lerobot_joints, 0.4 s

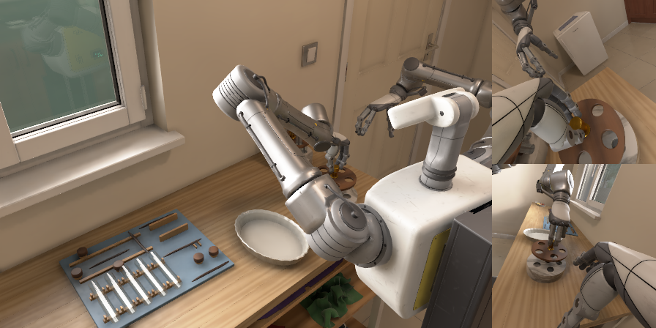R joints 59 85 -49 93 142 -76 -45, 559 -367 1025, -24 28 -93, 35 92 18, 104, tips 9 -10 133, 25 112 135, 6 113 135, -11 113 131. L joints 118 34 -110 118 79 -17 40, 506 -139 990, 0 0 -100, -19 98 0, 19, tips 15 -31 134, 26 -66 135, 6 -67 135, -11 -45 61. Torso joints 669. Base. Camera -424 741 1799, 73 -42 -54, -51 -86 -1
{"right_j1.pos": 59.4, "right_j2.pos": 84.6, "right_j3.pos": -49.4, "right_j4.pos": 93.0, "right_j5.pos": 142.2, "right_j6.pos": -75.6, "right_j7.pos": -45.4, "right_grip.pos": 100, "right_thumb_x.pos": 8.8, "right_thumb_y.pos": -10.0, "right_thumb_z.pos": 133.1, "right_index_x.pos": 24.9, "right_index_y.pos": 112.3, "right_index_z.pos": 134.9, "right_middle_x.pos": 6.5, "right_middle_y.pos": 112.7, "right_middle_z.pos": 135.3, "right_ring_x.pos": -11.3, "right_ring_y.pos": 113.1, "right_ring_z.pos": 131.3, "left_j1.pos": 117.8, "left_j2.pos": 34.2, "left_j3.pos": -110.1, "left_j4.pos": 118.1, "left_j5.pos": 78.8, "left_j6.pos": -17.4, "left_j7.pos": 39.8, "left_grip.pos": 19, "left_thumb_x.pos": 15.3, "left_thumb_y.pos": -30.8, "left_thumb_z.pos": 134.0, "left_index_x.pos": 25.5, "left_index_y.pos": -66.3, "left_index_z.pos": 134.9, "left_middle_x.pos": 6.0, "left_middle_y.pos": -66.6, "left_middle_z.pos": 135.1, "left_ring_x.pos": -10.9, "left_ring_y.pos": -45.0, "left_ring_z.pos": 61.4, "t1.pos": 668.7, "forward.pos": 0.0, "left.pos": 0.0, "turn_left.pos": 0.0}

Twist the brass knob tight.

{"right_j1.pos": 59.3, "right_j2.pos": 84.4, "right_j3.pos": -49.4, "right_j4.pos": 92.8, "right_j5.pos": 142.1, "right_j6.pos": -75.6, "right_j7.pos": -45.6, "right_grip.pos": 100, "right_thumb_x.pos": 8.8, "right_thumb_y.pos": -9.9, "right_thumb_z.pos": 133.1, "right_index_x.pos": 24.9, "right_index_y.pos": 112.2, "right_index_z.pos": 134.9, "right_middle_x.pos": 6.5, "right_middle_y.pos": 112.7, "right_middle_z.pos": 135.4, "right_ring_x.pos": -11.4, "right_ring_y.pos": 113.0, "right_ring_z.pos": 131.4, "left_j1.pos": 100.3, "left_j2.pos": 33.0, "left_j3.pos": -83.9, "left_j4.pos": 105.5, "left_j5.pos": 116.3, "left_j6.pos": -44.2, "left_j7.pos": -24.6, "left_grip.pos": 4, "left_thumb_x.pos": 15.1, "left_thumb_y.pos": -45.2, "left_thumb_z.pos": 130.2, "left_index_x.pos": 24.5, "left_index_y.pos": -60.5, "left_index_z.pos": 133.2, "left_middle_x.pos": 7.0, "left_middle_y.pos": -59.8, "left_middle_z.pos": 132.9, "left_ring_x.pos": -10.9, "left_ring_y.pos": -46.8, "left_ring_z.pos": 60.6, "t1.pos": 669.7, "forward.pos": -0.1, "left.pos": 0.0, "turn_left.pos": 0.0}
